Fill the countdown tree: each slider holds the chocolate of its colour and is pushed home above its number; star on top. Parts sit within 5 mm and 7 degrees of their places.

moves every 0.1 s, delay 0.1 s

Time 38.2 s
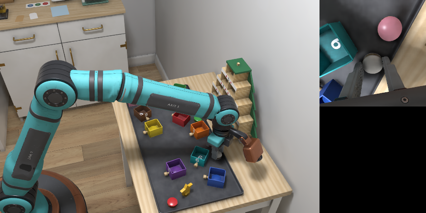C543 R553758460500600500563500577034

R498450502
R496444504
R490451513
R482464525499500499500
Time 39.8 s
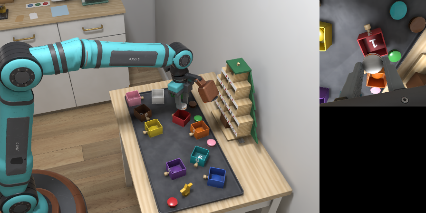C543 R518738512510599491564500577034

R454499564498500496500
R454498564498500497500
R456501561498500497500
R460504555498500497500
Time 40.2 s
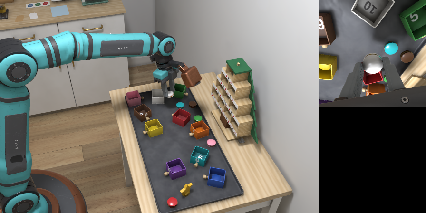C543 R505738531514598488564500577034

R467514544
R477526530499500499500
R487532517
R494531508500500500500
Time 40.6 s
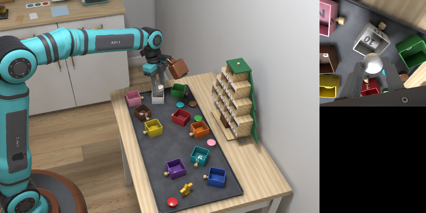C543 R497743542516598486564500577034

R497522502
R498512500
hold
R499501499
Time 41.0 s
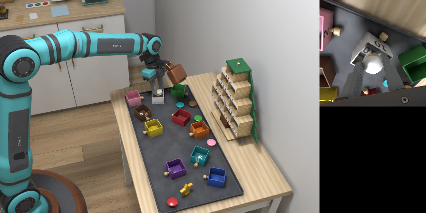C543 R496750543516598486564500577034

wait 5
R500499498
hold
hold
R499499497
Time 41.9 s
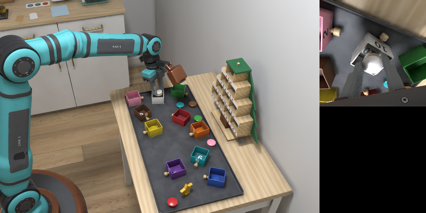C543 R496750543516598487564500577034

R498500497
R498502497
R498504498
R498504499
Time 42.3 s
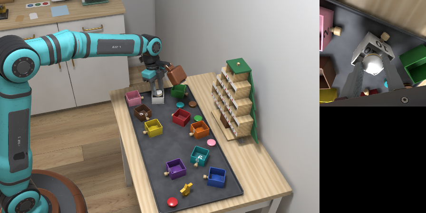C543 R496751542516598487564500577034

R497503500501501500500
R497504501505501505500
R498506500509500511500
R500509499512500514500
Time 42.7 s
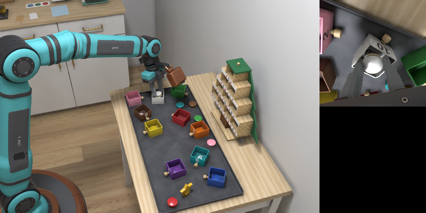C543 R495752543514598488565500576034

R501511498511499513500
R501512499508493509500
R500509499504485505500
R499505500502473502500
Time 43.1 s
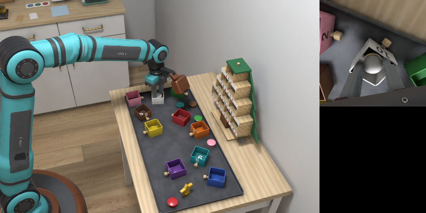C543 R495756543501600499562500578034

R499502499501461501500
R499500499500450500500
R499499499500443500500
R499499499500438500500
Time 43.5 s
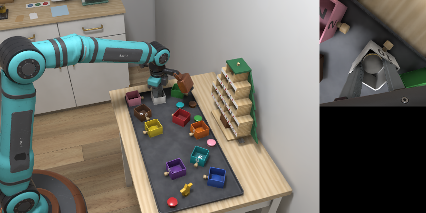C543 R495757543500600500528500596034

R499498499500436500500
R499498499500435500500
R499498499501436500500
R500498499501441500500
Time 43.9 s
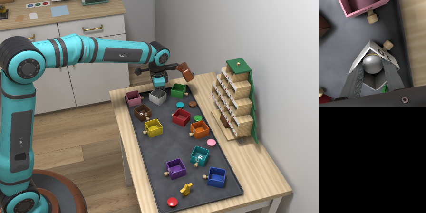C543 R495757543500600499465501594034

R500499499501449500500
R500499499500460500500
R499499499500471500504
hold
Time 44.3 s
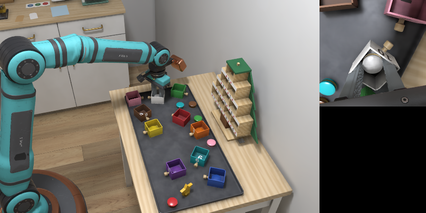C543 R495757543500600500423500564034

R499499499500491500500
hold
hold
hold
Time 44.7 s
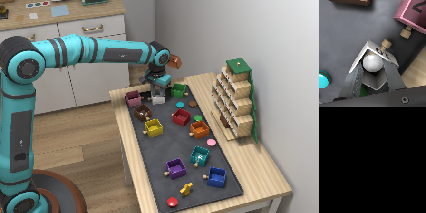C543 R495757543500600500416500554036

R500499499500500500494
hold
hold
R499498499
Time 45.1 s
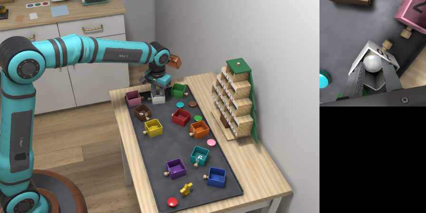C543 R495757543500600500416500554030

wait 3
R500494499
R500488499
R500473498
R500457496500498500500
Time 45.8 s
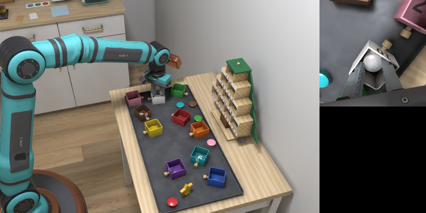C543 R495756543500600500416500554030

R501441489500491500500
R505434481500482500514
R517443473500472500500
R532460470500466500500
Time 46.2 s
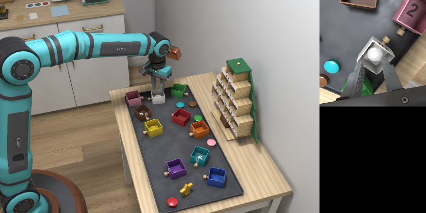C543 R496740540500600500411500546044

R548489473500465500500
R559516480500468500500
R558538487500474500500
R550548491500481500500
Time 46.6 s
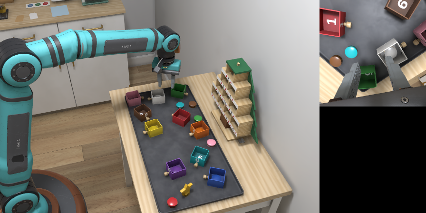C543 R509736532500600500401500513044

R533543494500488500500
R519531496
hold
hold
